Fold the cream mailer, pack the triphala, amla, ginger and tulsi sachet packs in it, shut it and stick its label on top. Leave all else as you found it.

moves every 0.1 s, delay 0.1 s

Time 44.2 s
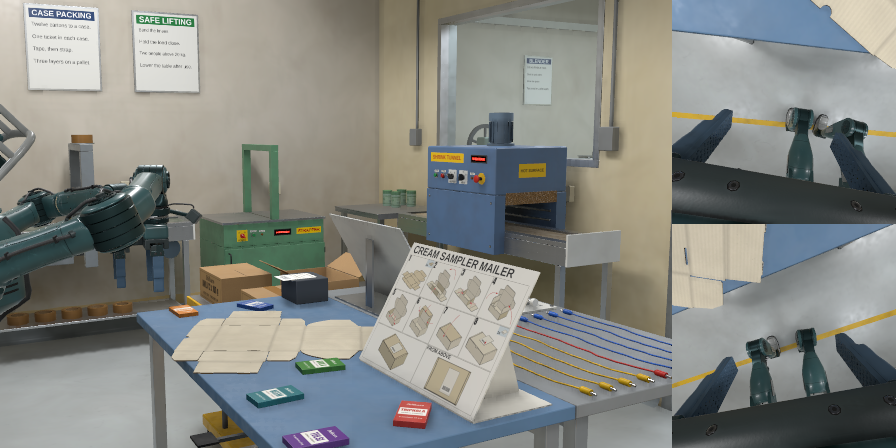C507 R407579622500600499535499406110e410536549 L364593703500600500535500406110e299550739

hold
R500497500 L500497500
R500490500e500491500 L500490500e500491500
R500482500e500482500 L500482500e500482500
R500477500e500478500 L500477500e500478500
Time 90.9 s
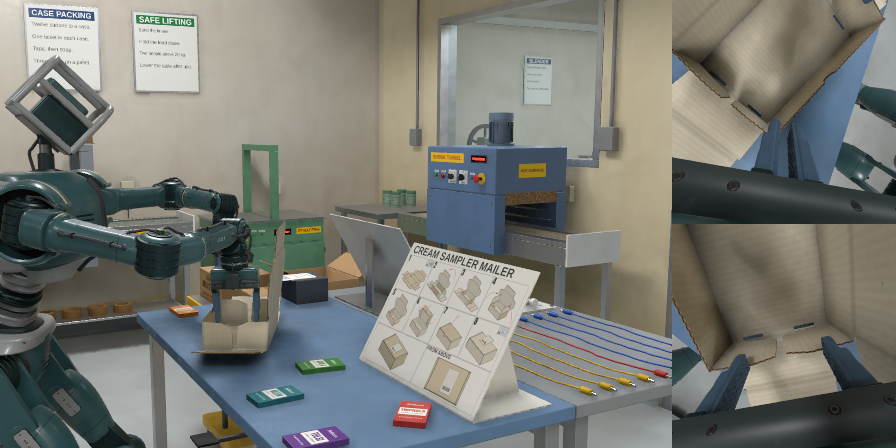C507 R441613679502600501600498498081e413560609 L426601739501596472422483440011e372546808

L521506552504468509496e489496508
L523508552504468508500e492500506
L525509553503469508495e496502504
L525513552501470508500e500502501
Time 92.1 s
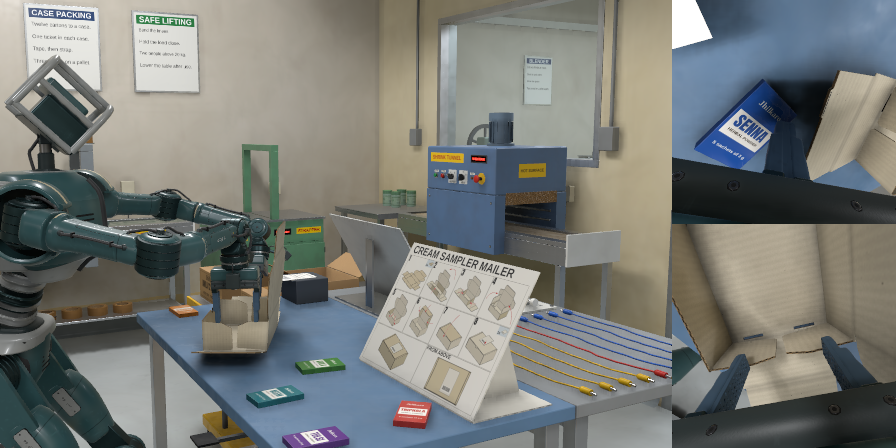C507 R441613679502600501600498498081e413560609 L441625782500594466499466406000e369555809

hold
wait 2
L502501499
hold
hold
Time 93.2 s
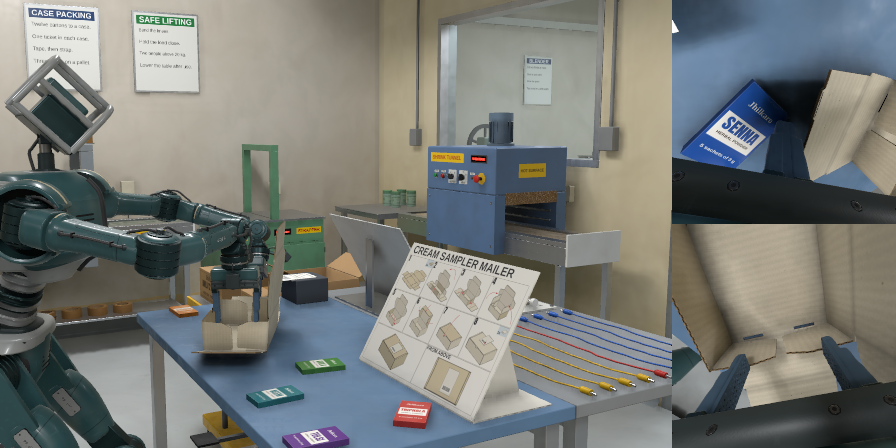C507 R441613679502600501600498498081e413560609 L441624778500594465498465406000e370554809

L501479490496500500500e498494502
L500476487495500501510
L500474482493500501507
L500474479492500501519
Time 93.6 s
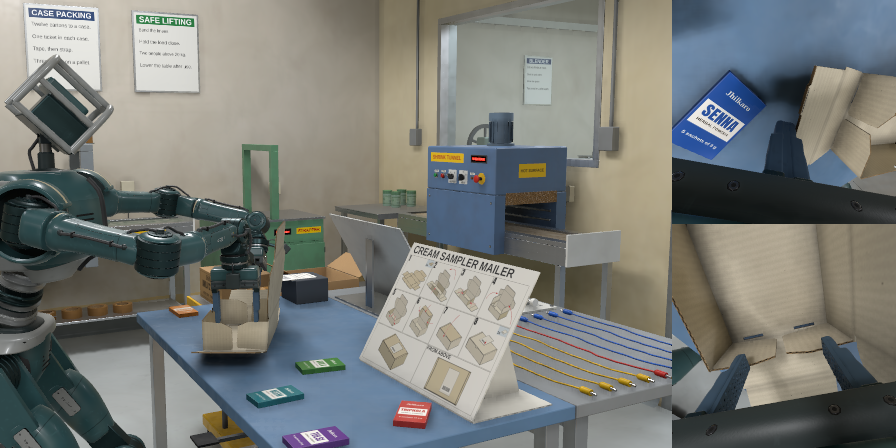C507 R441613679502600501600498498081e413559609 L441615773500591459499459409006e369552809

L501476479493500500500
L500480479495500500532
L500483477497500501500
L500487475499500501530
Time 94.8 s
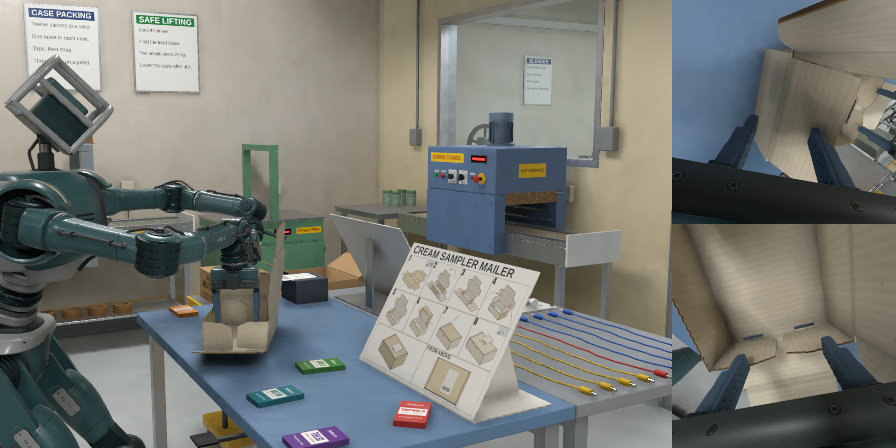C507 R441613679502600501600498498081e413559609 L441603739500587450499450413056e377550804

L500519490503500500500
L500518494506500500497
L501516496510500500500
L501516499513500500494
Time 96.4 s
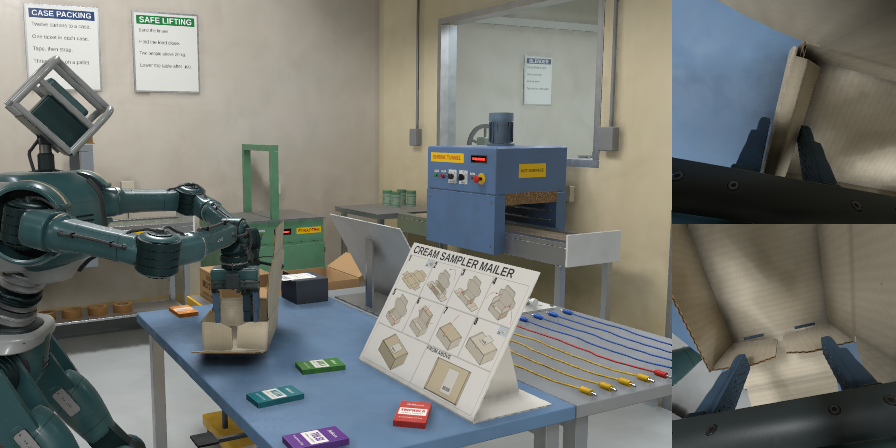C507 R441613679501600501600499499081e413559609 L441626735500600499499499400029e392549788

L501508507501500500500
L501507509501500501490
L501506510502500501490
L501506509503500500490
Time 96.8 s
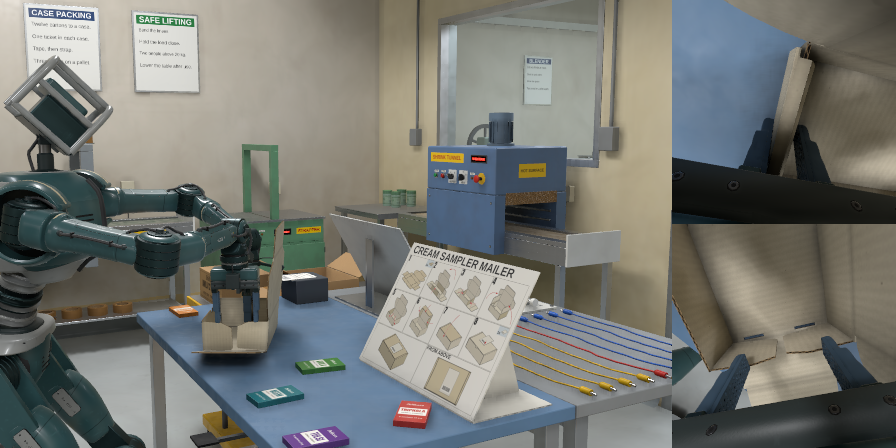C507 R441613679502600501600498499081e413559609 L441626736501600497498497400020e391549789

L501506509503499500490
L501505509503499501492
hold
L500504505
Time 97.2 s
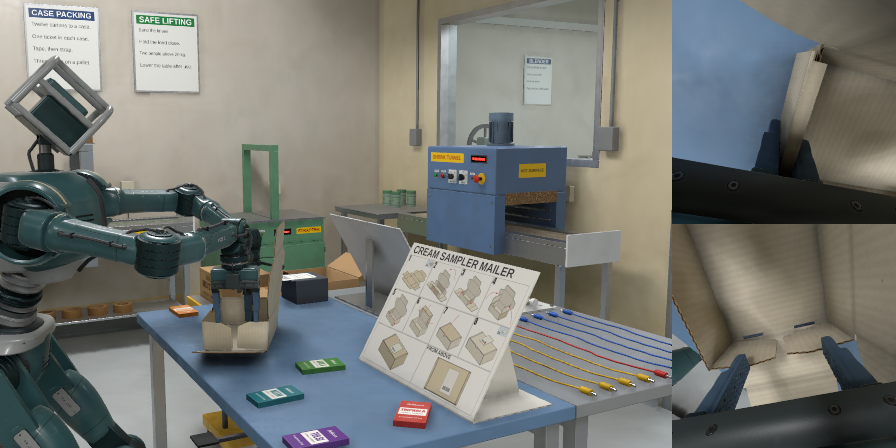C507 R441613679502600501600498499081e413559609 L441626738501600499498499400010e391549790

R500509499499500502500
L500504505502500500497
hold
hold
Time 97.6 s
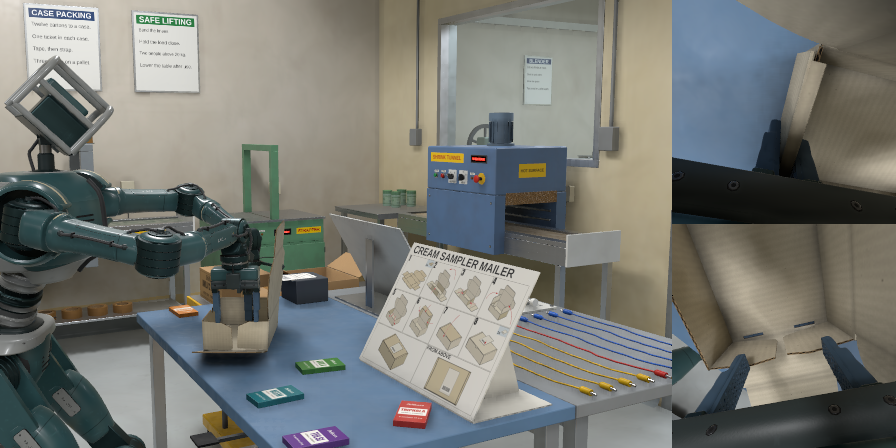C507 R441613679502600501600498499081e413559609 L441626738501600500498500400009e391549790

L501507504500500501500
L500510504
L500513504
L500515504
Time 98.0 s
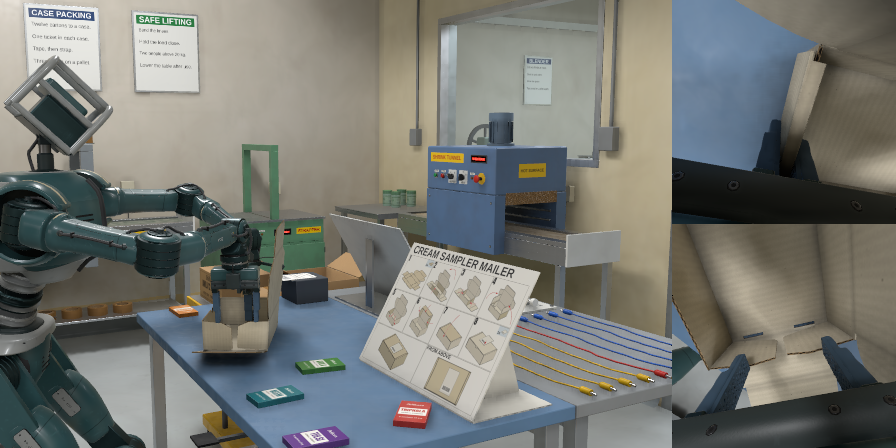C507 R441613679502600501600498499081e413559609 L441626738501600500498500400009e391549790

L500516504
L500515504500500501503
L500515504500500501497
L501512503500500501496
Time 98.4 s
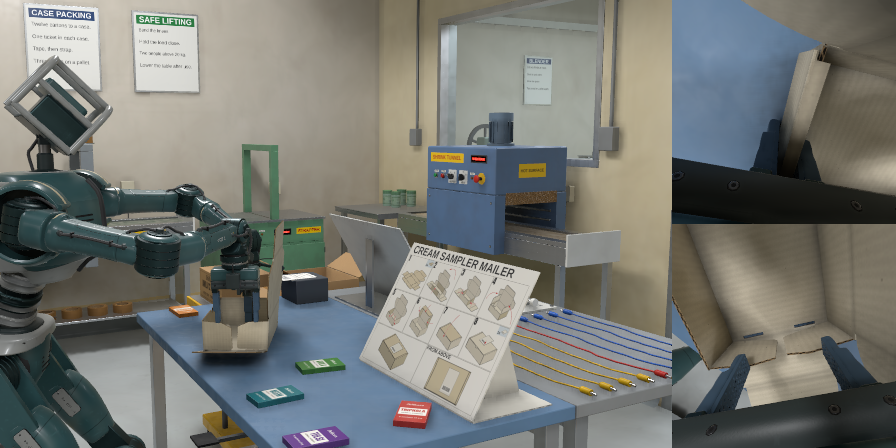C507 R441613679501600501600499499081e413559609 L441630739500600500498500400010e391551789

hold
hold
R500494496500503502497 L501502502500500500497
R500481492501508502484
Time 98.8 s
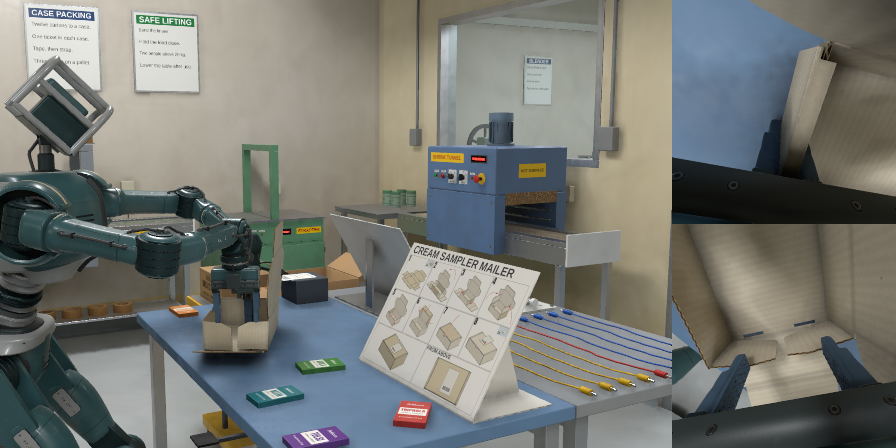C507 R441612678500600500600500497078e413559609 L441630739500600500498500400009e391551789

R500480484502519502500
R499490475503528503483e491497475
R499498471504532504500e488499471
R499500471504534504482
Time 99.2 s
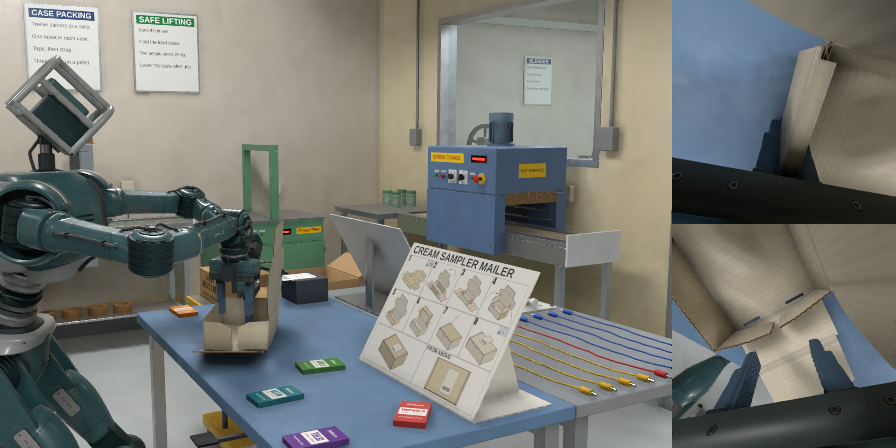C507 R441606669497600505592505460052e410557599 L441630739500600500498500400009e391551790

R499501471504534504500
R498501471503533504482
R499500471503533503500
R499501471504533503483
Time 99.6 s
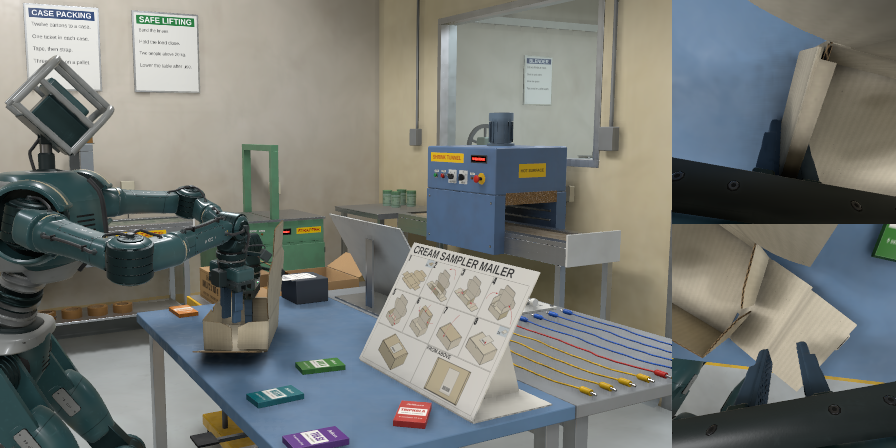C507 R440606656496599512560512421025e402559586 L441630739500600500498500400009e391551790

R499502471504533504500
R499504471504533504484
R499513470506531503500e473501473
R499525471509527503500
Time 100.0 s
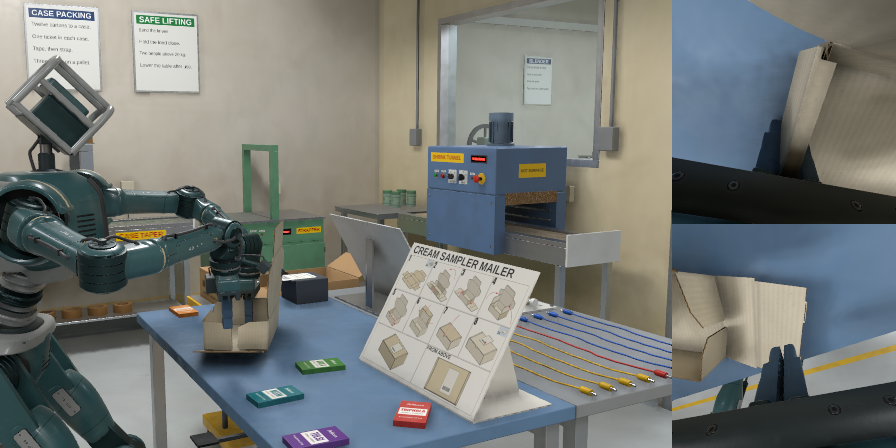C507 R440609643499598521514521403000e392560574 L441630739500600500498500400009e391551790

R499537478511516503500
R500544488510505501500
R500539497
R500528502502500499500
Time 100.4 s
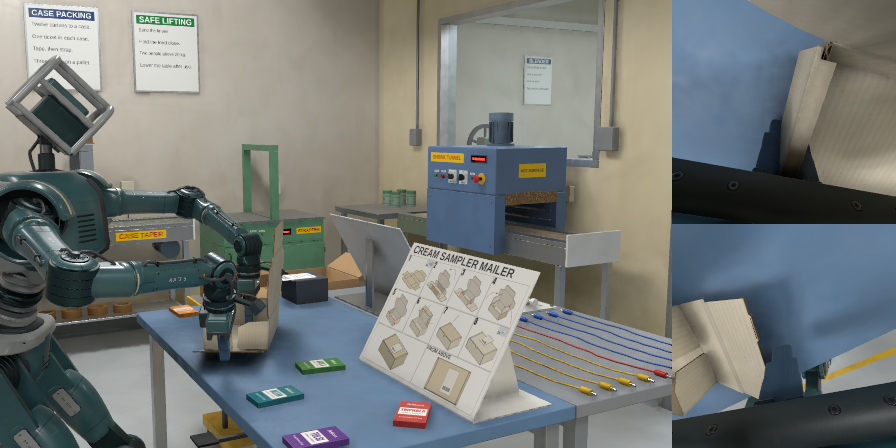C507 R440625636500594534499534406000e384565569 L441630739500600500498500400009e391551790

R500515503
hold
hold
hold
hold
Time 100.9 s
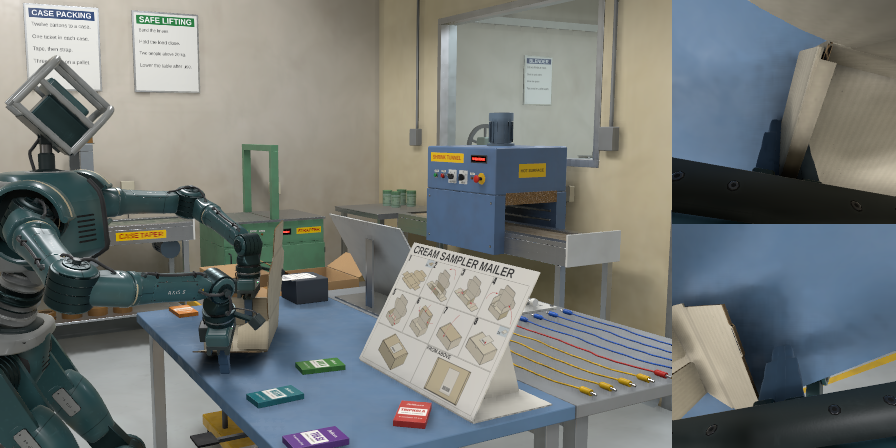C507 R440629637501594534499534406000e384567569 L441630739500600500498500400009e391551790

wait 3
R500500507
R500498512
R500490511501500500500
R501480509503500500500
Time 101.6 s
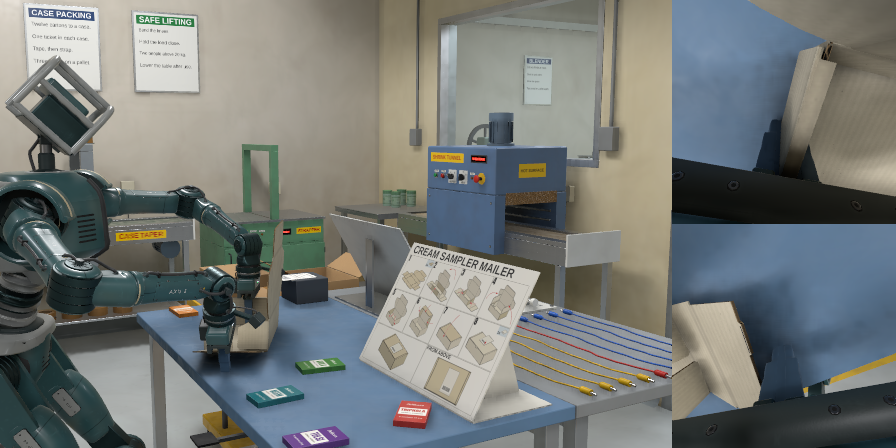C507 R440628640501594535499535406000e385567570 L441630739500600500498500400009e391551790

R501472511505500500500
R501468516506500500510e504490500
R501469519507500500507
R500472521508500500520
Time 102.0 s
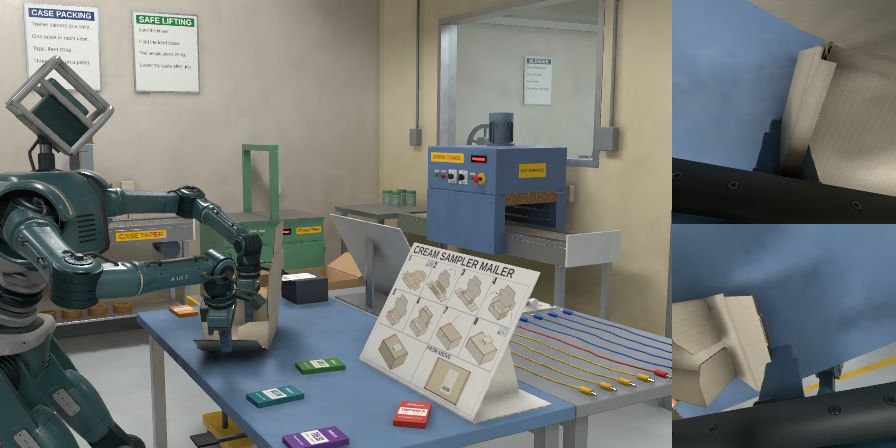C507 R440615646501591542499542409003e386563570 L441630739500600500498500400009e391551790

R500476522507500500500
R501478522505499500533
R501482523
R502486524501500500531
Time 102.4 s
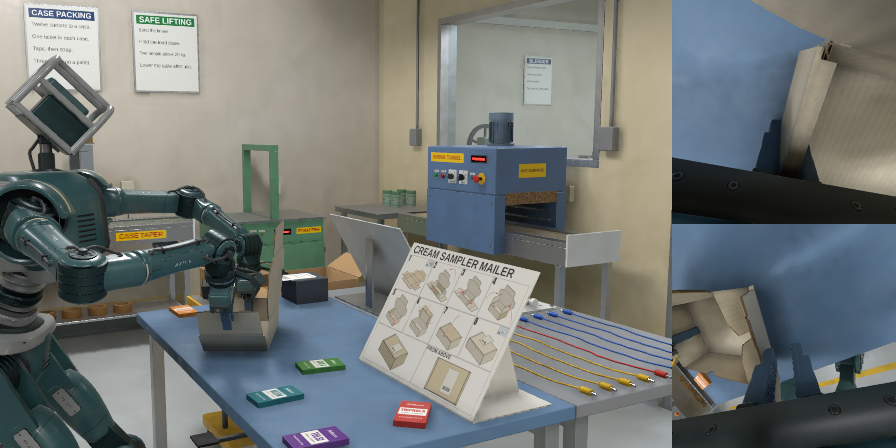C507 R440605655501587550499550413027e390563573 L441630739500600500498500400009e391551790

R502491526
R502494528500500500519
R502498530
R502501531
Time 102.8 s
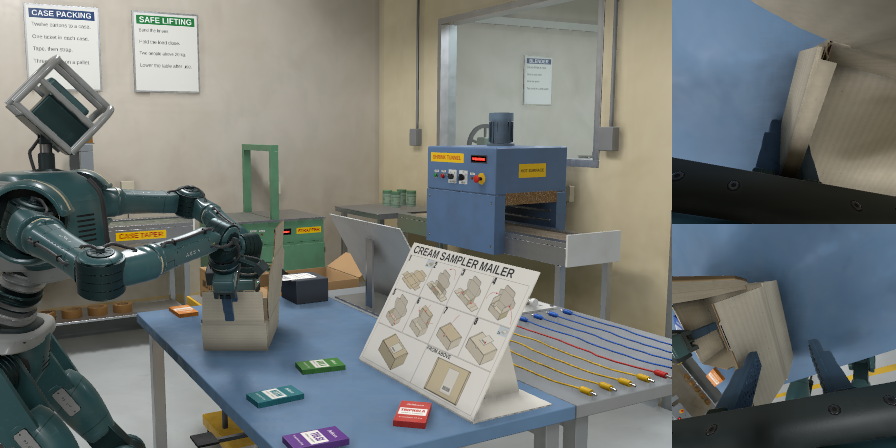C507 R440601667501587550499550413060e397563581 L441630739500600500498500400009e391551790

R501507531500500500497
R501513529e513504519
R500516522
R501517515
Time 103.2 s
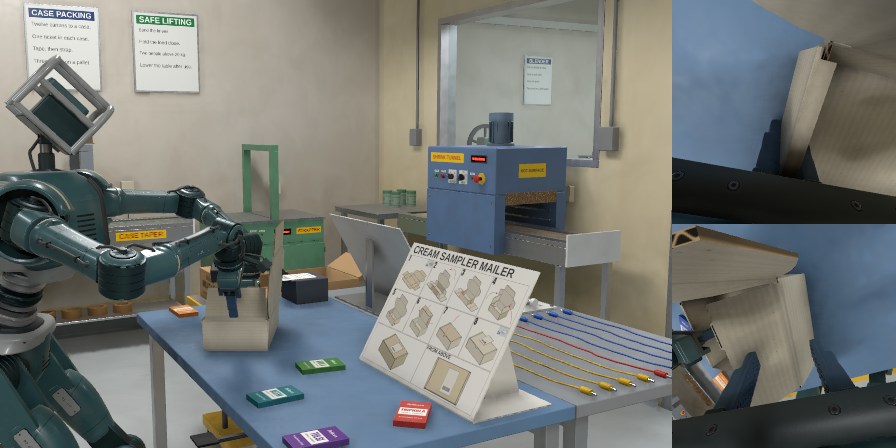C507 R440604680501587550499550413057e403565589 L441630739500600500498500400009e391551790

R500518510497500500500
R500517507493500500497
R501516503490500501500
R501514501487500501496
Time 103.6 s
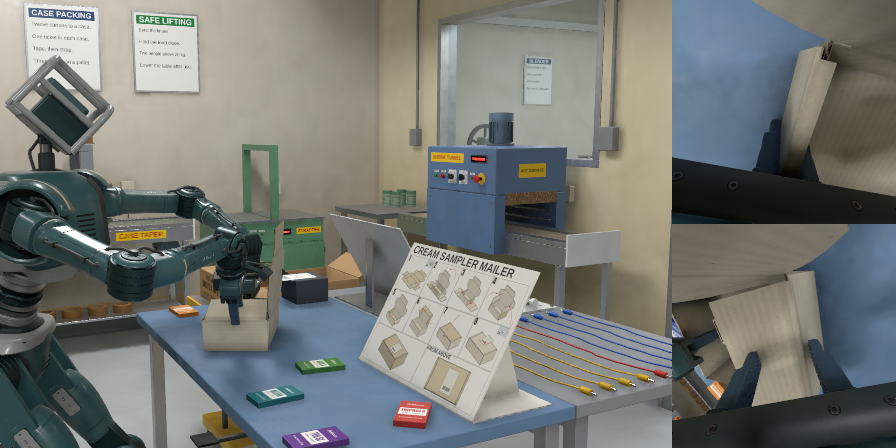C507 R440611684501590545499545410054e406567595 L441630739500600500498500400009e391551790

R501513499485500500500
R500512499484500500500
R500511499484500501500
R500511500484500501495
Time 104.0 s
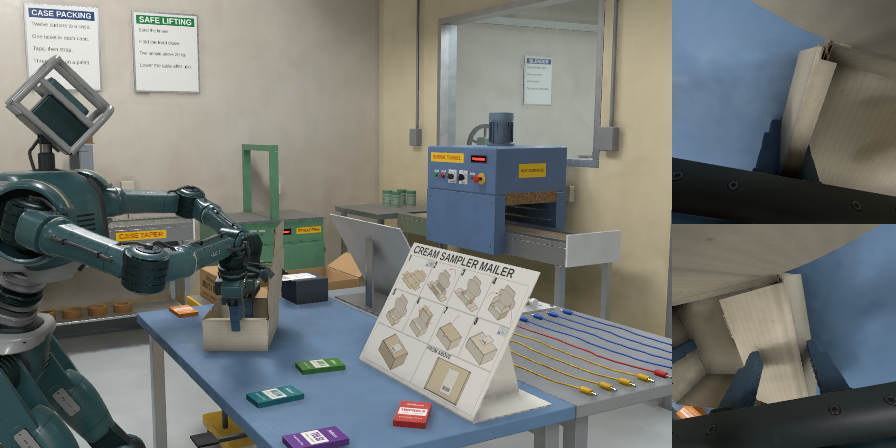C507 R440616684501597524499524403050e410564604 L441630739500600500498500400009e391551790

R500512499484500501500
R500513499485500501496
R500515498490500500500
R500516497496500500495
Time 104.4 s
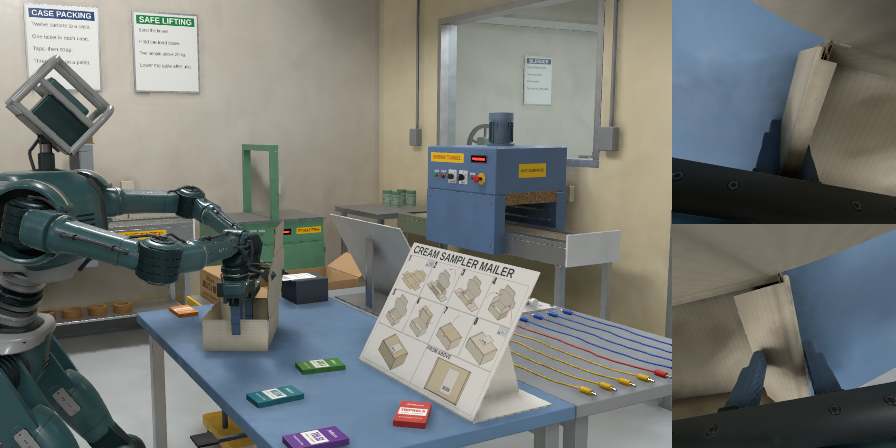C507 R440621684500600502499502400041e413563614 L441630739500600500498500400009e391551790

R500516497
R501515497500500500492
R500511496e499501497
R500509496500500500491
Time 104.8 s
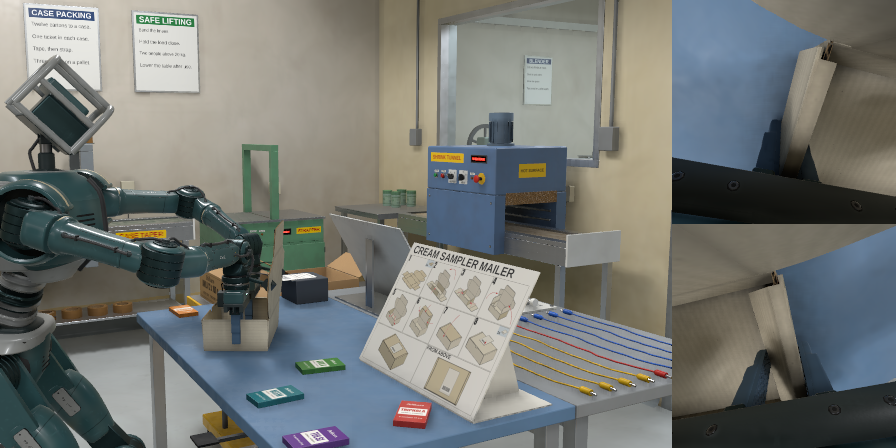C507 R440626683500600500499500400030e413565613 L441630739500600500498500400009e391551789

R500508494
R500508493499500501490
R500507492498500501490
R500507492497500500490
